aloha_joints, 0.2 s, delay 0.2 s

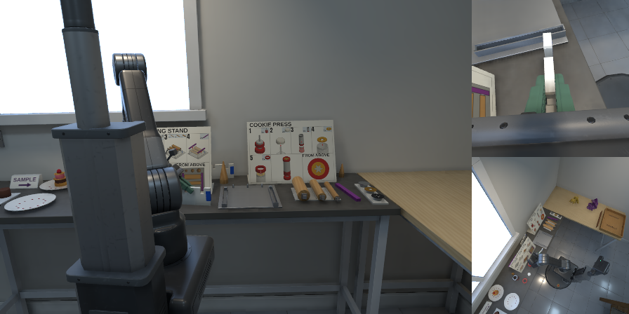R joints -32 49 105 -44 69 -22, 454 19 65, -4 -79 -62, -100 6 0, 12. Torso joints 480. Base. Camera -648 -303 496, 96 12 -26, 12 -99 -2
[-0.554, 0.856, 1.837, -0.765, 1.200, -0.386, 0.11, 0.480, 0.000, 0.000, 0.000]

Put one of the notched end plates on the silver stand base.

[-0.508, 0.749, 1.888, -0.855, 1.194, -0.497, 0.00, 0.480, 0.000, 0.000, 0.000]
